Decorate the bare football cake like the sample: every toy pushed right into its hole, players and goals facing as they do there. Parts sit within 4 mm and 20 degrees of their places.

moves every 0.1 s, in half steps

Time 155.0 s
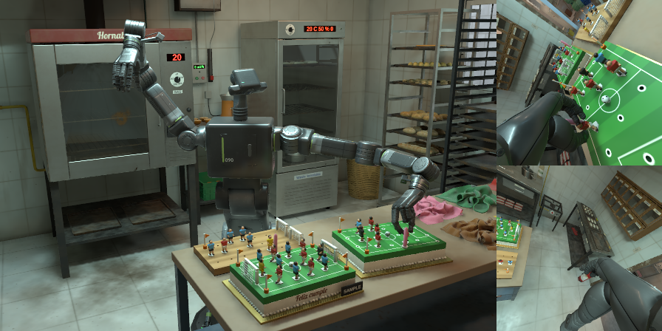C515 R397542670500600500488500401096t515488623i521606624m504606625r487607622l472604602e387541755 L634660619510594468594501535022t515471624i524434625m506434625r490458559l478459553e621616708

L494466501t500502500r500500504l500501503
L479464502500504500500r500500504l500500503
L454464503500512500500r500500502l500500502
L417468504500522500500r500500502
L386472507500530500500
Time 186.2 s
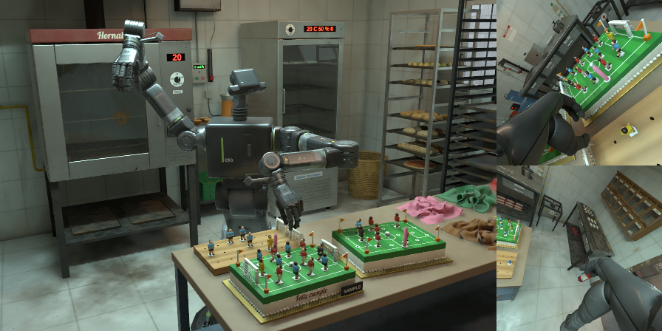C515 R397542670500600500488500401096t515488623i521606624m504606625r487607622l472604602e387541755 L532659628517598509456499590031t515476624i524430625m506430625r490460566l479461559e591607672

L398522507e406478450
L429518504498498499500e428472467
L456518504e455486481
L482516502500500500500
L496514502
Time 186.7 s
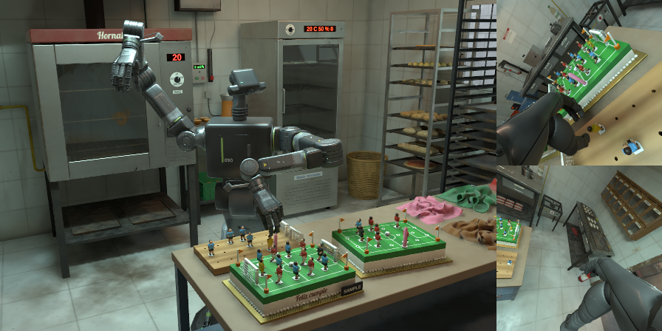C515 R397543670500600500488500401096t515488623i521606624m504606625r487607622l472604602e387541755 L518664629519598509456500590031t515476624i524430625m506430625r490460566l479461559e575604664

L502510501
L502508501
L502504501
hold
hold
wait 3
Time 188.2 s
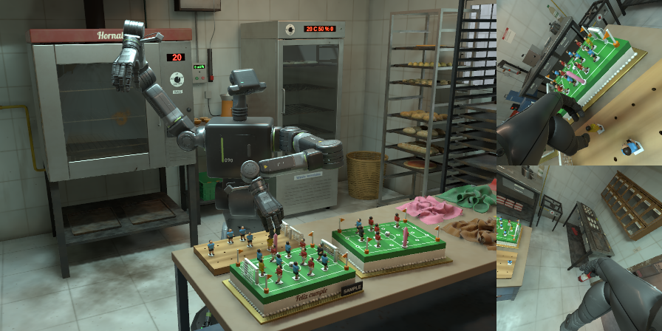C515 R397542670500600500488500401096t515488623i521606624m504606625r487607622l472604602e387541755 L518666629518598509456500590030t515476624i524431625m506431625r490460566l479461559e575606664

L499536504500496500500m500505500
L501530503t500496500i500505500m500505500
L502520501t500496500i500505500m500505500
L502510501t500496500i500505500m500505500
Lt500496500i499505500m500505500
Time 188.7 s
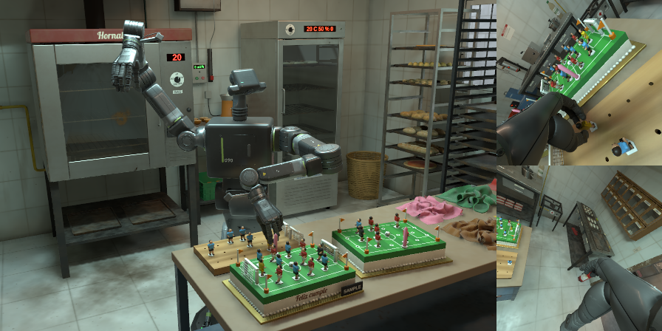C515 R397542670500600500488500401096t515488623i521606624m504606625r487607622l472604602e387541755 L518672630518598509454500589015t515469624i524439625m506439626r490460566l479461559e574610664

Lt500496500i499505500m500505500
Lt500496500i500505500m500505500
Lt500501500i500505500
Lt500494498i500502499m500503498r500500499
L502500501t501487496i499504498m500505497r500500497l500500498
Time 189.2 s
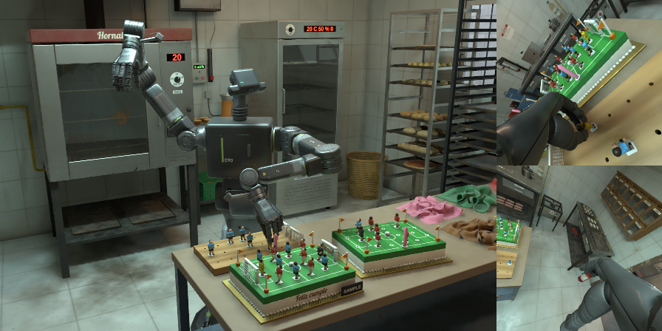C515 R397542670500600500488500401096t515488623i521606624m504606625r487607622l472604602e387541755 L518672629518598509454500589009t515468625i524444626m506444626r490460566l479461559e574610664

Lt502481493i498506497m500506496
Lt502483494i498507497r500500497l501500497
L502496501t501483494i498509497m499508496r500500497
L502492501t501485495m499509496l501499498
L502484501r500500497l500500498
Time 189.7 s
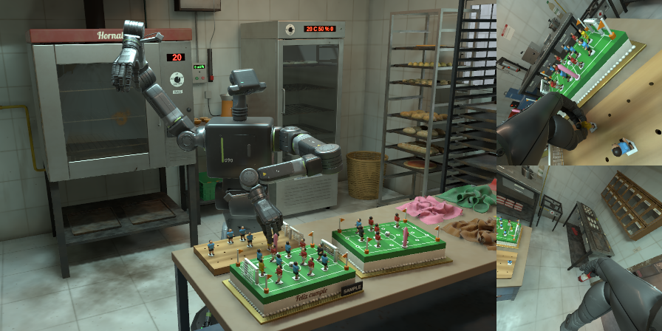C515 R397542670500600500488500401096t515488623i521606624m504606625r487607622l472604602e387541755 L518672630518598509454500589007t515465624i523443625m506444625r490460561l479460556e574609664

L502474501
L502464501t501484495r500499497l500500498e500476500
L503458502
L512454504500504500500r500499498l500499498
L527452504502510501500
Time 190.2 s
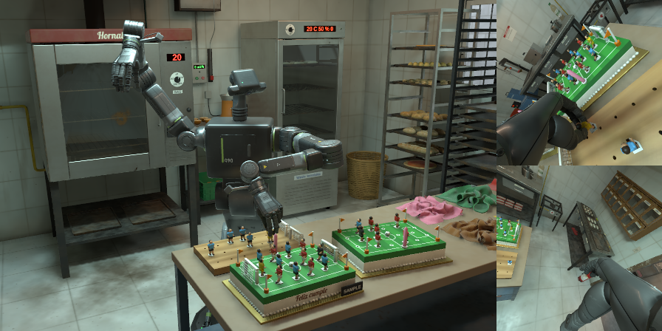C515 R397543670500600500488500401096t515488623i521606624m504606625r487607622l472604602e387541754 L519664630518598509455500589007t515466624i523443625m506444625r490459558l479460553e575605664

L554452506500520500500
L582454508500530500500m500508497r500499499l500499499
L610454510500540500500
L627456512502548501500e647484611
L638458515500552500500m499508496r499499499e643492635
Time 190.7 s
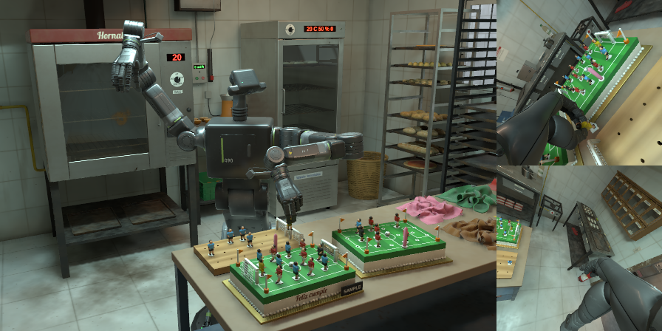C515 R397542670500600500488500401096t515488623i521606624m504606625r487607622l472604602e387541754 L539653631520598505480499598007t515465624i523443625m507444626r490458557l478459552e599600679

L641458514500554500500
L639460513500554500500
L639466513500552500500
L637470512500552500500
L637472512500552500500
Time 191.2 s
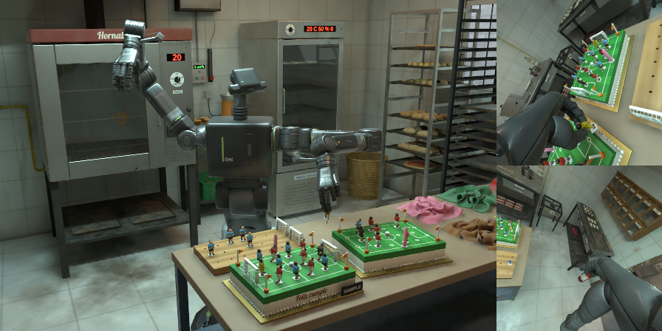C515 R397542670500600500488500401096t515488623i521606624m504606625r487607622l472604602e387541755 L572645634519598496523500597007t515465624i523443625m507444626r489458556l478458551e624604715

L637478512500554500500
L637484512500554500500e515524583
L639492510500554500500e507520556
L639500510500554500500e502514533
L636506511500554500500e500504510
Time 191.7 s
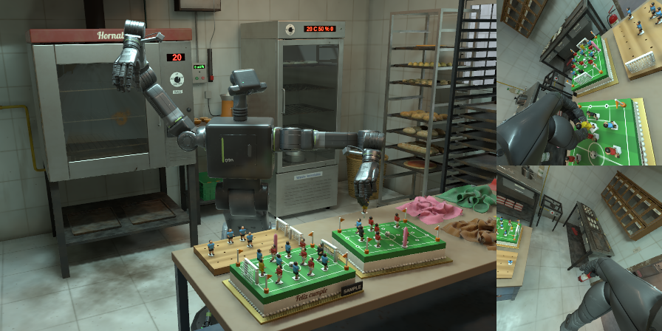C515 R397542670500600500488500401096t515488623i521606624m504606625r487607622l472604602e387541754 L605642637515598488562500579007t515465624i523443625m507444626r489458556l478458551e628609734

L634512510501554498500e499496484
L630516509501554498500e496492463
L625520509501552498500e493486444
L615524509501546498500e487484430
L602524507499540497500e482482417
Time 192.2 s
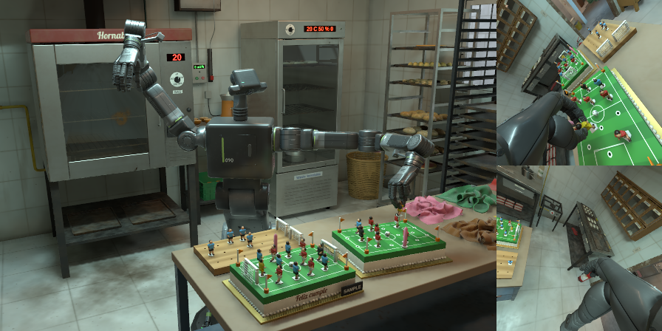C515 R398542670500600500488500401096t515488623i521606624m504606625r487607622l472604602e387541755 L637646640508598484589501546007t515465624i523443625m507444626r489458556l478458551e627607725

L574524505499530497500e482488424
L551524504499520497500e482494439
L523524501501510498500e489500463
L509520501e496500481
L500514500
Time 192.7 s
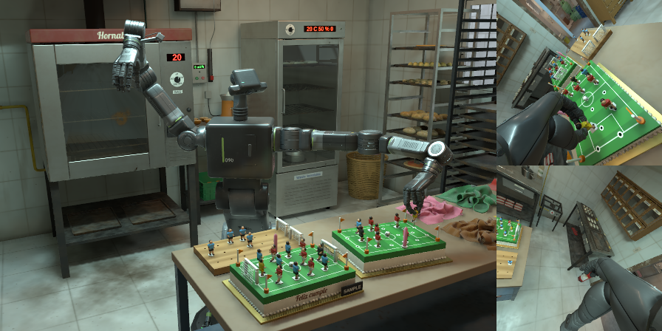C515 R397542670500600500488500401096t515488623i521606624m504606625r487607622l472604602e387541755 L648652640505598482595500531007t515465624i523443625m507444626r489458556l478458551e623605713

L500508500
L498504499
hold
hold
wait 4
L496498499
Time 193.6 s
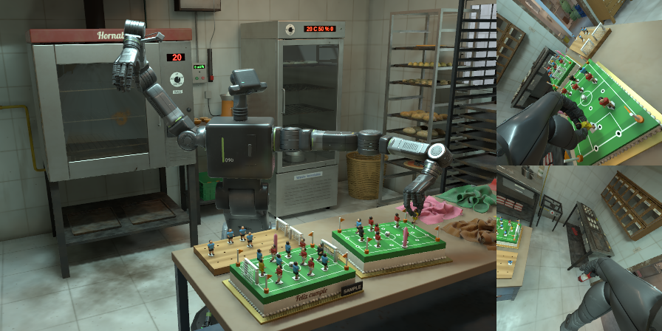C515 R397542670500600500488500401096t515488623i521606624m504606625r487607622l472604602e387541755 L648654640506598482595500531007t515465624i523443625m507444626r489458556l478458551e623605712

hold
hold
hold
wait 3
L493504500499512497500
L490510500501520496500
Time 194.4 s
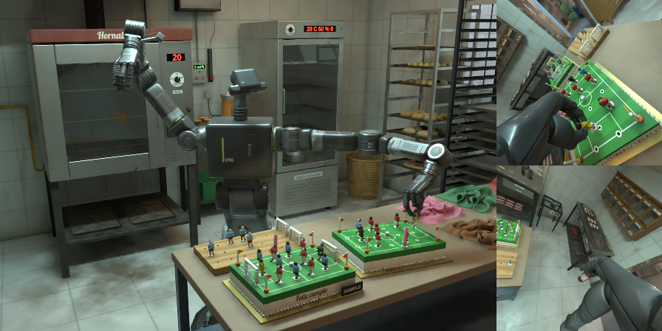C515 R398542670500600500488500401096t515488623i521606624m504606625r487607622l472604602e387541755 L647654640506598482596499527007t515465624i523443625m507444626r489458556l478458551e623605712

L489514498502518497500
L493512495
L495510494501502498500
L496508495
L495510497
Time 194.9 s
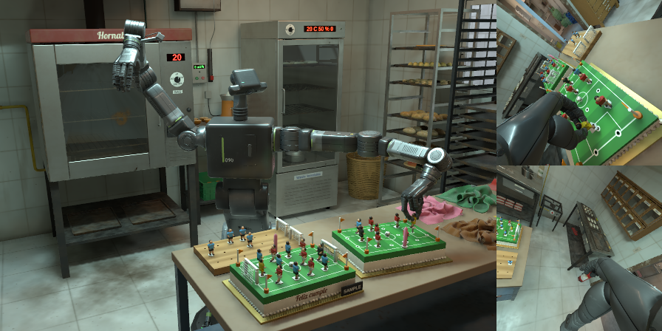C515 R397542670500600500488500401096t515488623i521606624m504606625r487607622l472604602e387541755 L646658639506598482598497522007t515465624i523443625m507444626r489458556l478458551e622606709

L498512499
L497516501
L499518502
L497516501
L499510502
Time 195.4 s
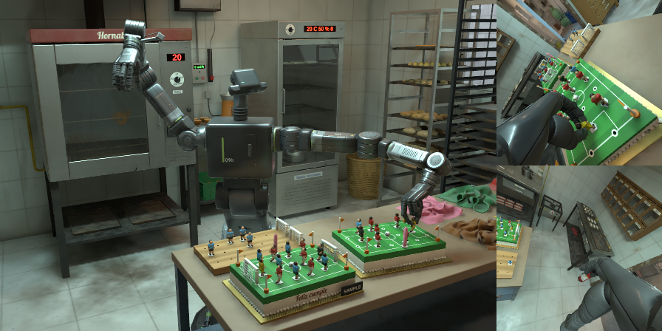C515 R397542670500600500488500401096t515488623i521606624m504606625r487607622l472604602e387541755 L647662640506598482598497522007t515465624i523443625m507444626r489458556l478458551e622607709

L497504501
hold
hold
hold
L498496499t501492498i499504499m499504498
Lt500501500i500501500m500501500
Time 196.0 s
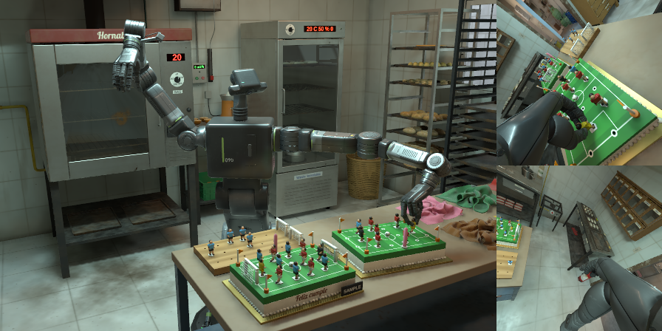C515 R397542670500600500488500401096t515488623i521606624m504606625r487607622l472604602e387541755 L646662640506598482598497522007t515466624i523443626m506444625r489458556l478458551e622607709

Li500499500m500499500
Lt500501500i500498500m500498500
Lt500501500i500497500m500497500
L498494499t500502500i500497500m500497500
L498488499t500508500i500492500m500491500r500500503l500501501
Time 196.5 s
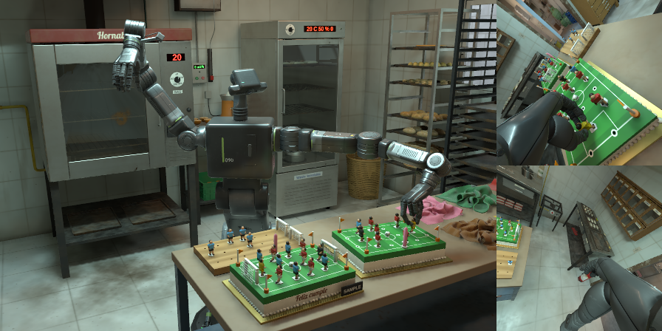C515 R397542670500600500488500401096t515488623i521606624m504606625r487607622l472604602e387541755 L647662640506598482598497522013t515469624i523440626m506441626r489458556l478458551e622607709

L497482501t500506500r500501504l501503503
L497474501t500503500r501503504l501502505
L494468501r500501505
L478466497500504500500r500500504
L455468495500510500500r500500504l500500502
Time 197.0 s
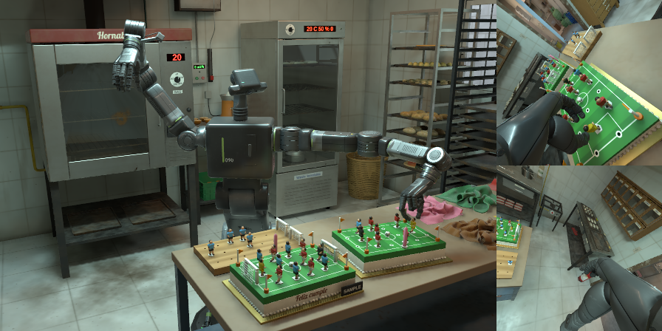C515 R397542670500600500488500401096t515488623i521606624m504606625r487607622l472604602e387541755 L645656639506598482598498521026t515474624i523433626m506433626r490459563l478461556e622606710

L419472490500518500500r500500502
L387476488500524500500r500500502l500500502
L367478486499528502500
L364482486499528502500l501500502
L364486486499528502500e499492494
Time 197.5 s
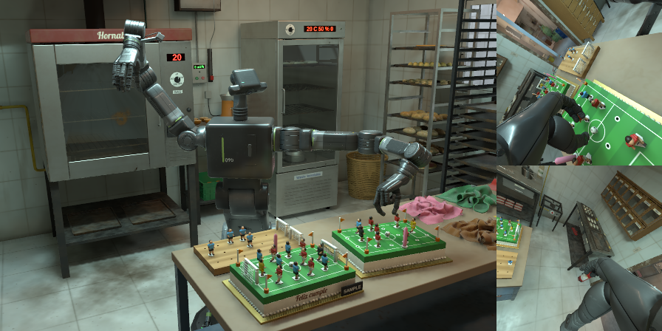C515 R397542670500600500488500401096t515488623i521606624m504606625r487607622l472604602e387541755 L620651637503598481600497502026t515474624i523433626m506433626r490459566l478461559e624606716

L364488486499528502500e495490482
L362490485501530503500e492488470
L365494487502530501500e487494462
L365494485500530500500e481490450
L365494485499528502500e477488448
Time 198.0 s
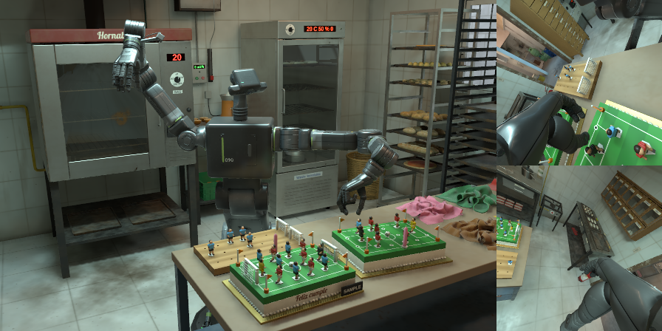C515 R397542670500600500488500401096t515488623i521606624m504606625r487607622l472604602e387541755 L587649634498598481597498478026t515474624i523433626m506433626r490459566l479461560e622603709

L364494486501528503500
L365496487501528503500
L365498487499528502500
L365500485499530502500e449488426
L367502486499528502500e440486422
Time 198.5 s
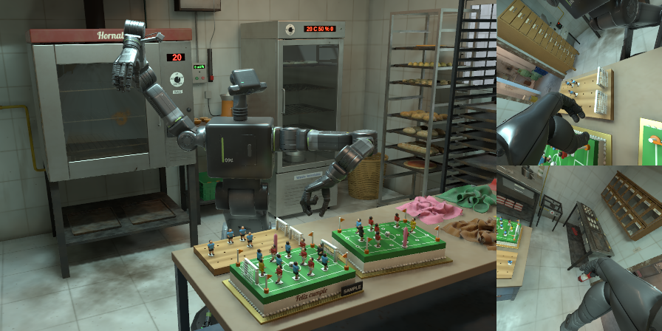C515 R397542670500600500488500401096t515488623i521606624m504606625r487607622l472604602e387541755 L555649630492598482589499455026t515474624i523433626m506433626r490459566l479461560e612601692

L367500486500528500500e429486420
L364502486499528502500e424494423
L364502486499530502500e414498424
L367504486499530502500e406500428
L367504486500528500500e393504429
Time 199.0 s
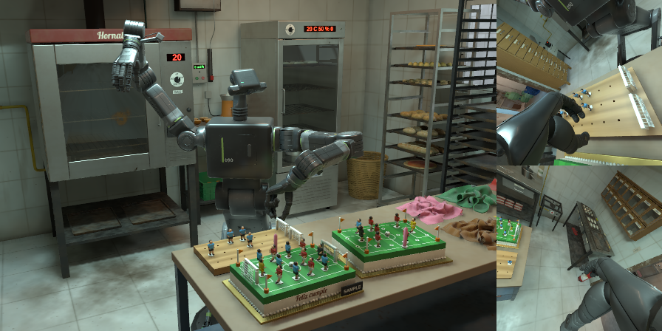C515 R397542670500600500488500401096t515488623i521606624m504606625r487607622l472604602e387541755 L522650626488598484576499435026t515474624i523433626m506433626r490459566l479461560e593599674

L368506487502528501500e384506435
L365508487501528503500e379504446
R501498503 L368508487499528502500
L368510487499528502500
L367512486499528502500
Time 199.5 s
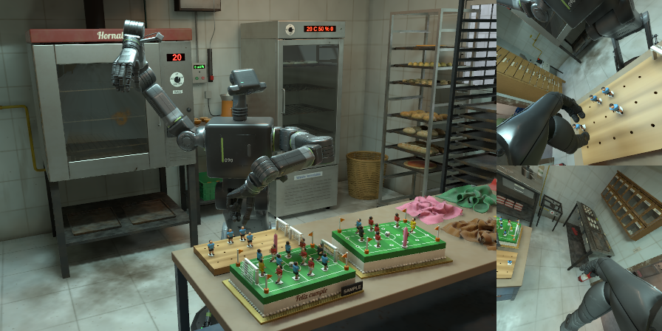C515 R397542670500600500488500401096t515488623i521606624m504606625r487607622l472604602e387541755 L489652623484598488558500419026t515474624i523433626m506433626r490459566l479461560e562601660

L373514488499528502500e335520489
L398516490497522501500e355516499
L431518494497516501500e389514509
L468522497e441512508
L493522500e476510503
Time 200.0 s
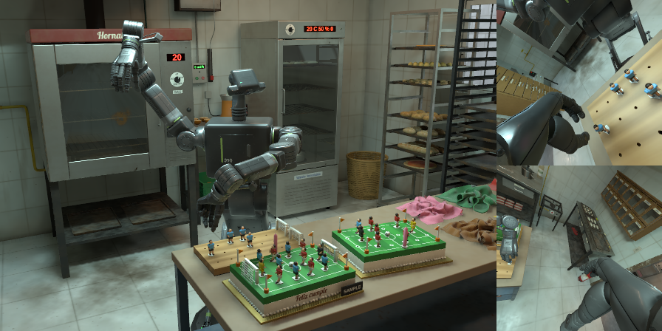C515 R396543670500600500488500401096t515488623i521606624m504606625r487607622l472604602e387541755 L467656621482598491544500410026t515474624i523433626m506433626r490459566l479461560e531605660

L504528501e496516499
L503530502500500500500e497520501
L502530501e494518501
L501526503
L502518501
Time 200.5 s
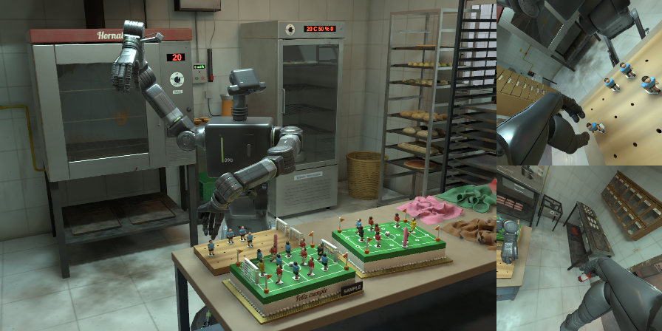C515 R397543670500600500488500401096t515488623i521606624m504606625r487607622l472604602e387541755 L467664621482598491544500410026t515474624i523433626m506433626r490459566l479461560e530609660

L503510502
hold
hold
L502498501
hold
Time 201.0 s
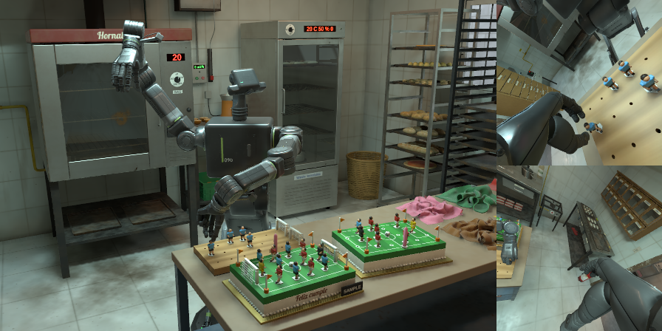C515 R397542670500600500488500401096t515488623i521606624m504606625r487607622l472604602e387541755 L467665621482598491544500410026t515474624i523433626m506433626r490459566l479461560e530610660

hold
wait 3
L503498502
L506498502
L508498503
hold
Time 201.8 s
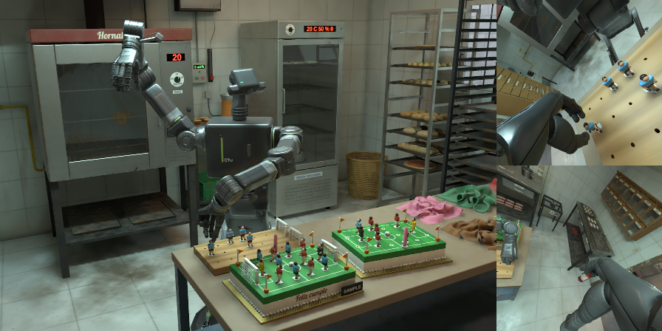C515 R397543670500600500488500401096t515488623i521606624m504606625r487607622l472604602e387541755 L468665621482598491544500410026t515474624i523433626m506433626r490459566l479461560e531610660

hold
hold
L498512503499502502500t500498500i500503500m500503500
L497526505499504502500t500495500i500507500m500506500
L497534505t500495500
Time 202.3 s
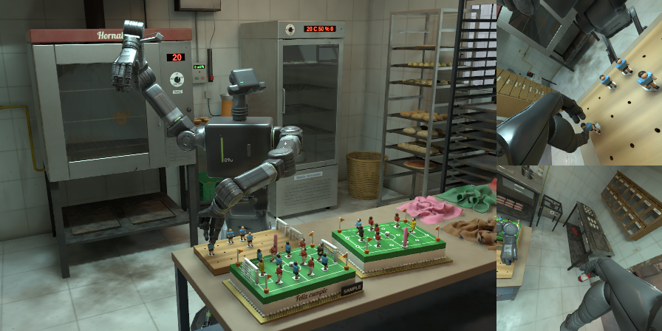C515 R397543670500600500488500401096t515488623i521606624m504606625r487607622l472604602e387541755 L467668621481598491543500410021t515472624i523436626m506435626r490459566l479461560e531612660

L501528503500502500500t500495500i500507500m500506500
L503518499t500495500i500507500m500506500
L503508502t500496500i500507500m500506500
L502502501i500506499m500506499
Lt500495498i499504498m500502498
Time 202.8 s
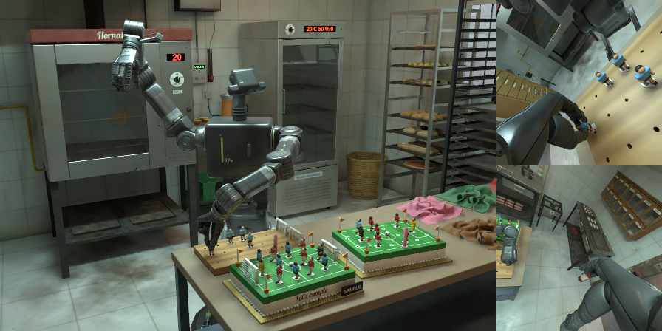C515 R397542670500600500488500401096t515488623i521606624m504606625r487607622l472604602e387541755 L467672621481598491542500409009t515468625i524445626m506444626r490459566l479461560e529614661

Lt501487496i499506497m500504497r500500498l500500498
Lt502481493i498508496m499506496r500500497
Lm499507497l501500497
Lt502482494i498509497m499508497r500500497l501499497
L503494502r500500497
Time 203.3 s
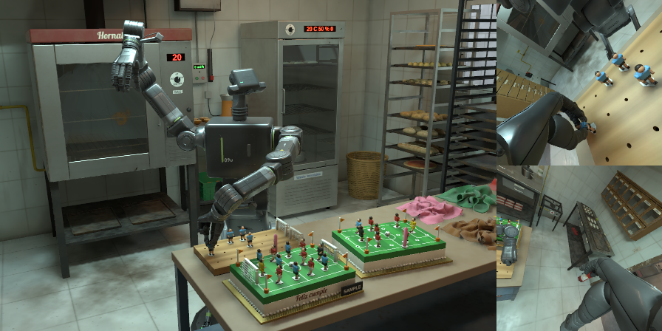C515 R397543670500600500488500401096t515488623i521606624m504606625r487607622l472604602e387541755 L467673621481598491542500409007t515466624i524444626m506443625r490460562l479460556e529614661

L503490502l500500498
L502482501i498510496r500500497l500500498
L502472501
L502462501r500499497l500499498
L506458502500498500500
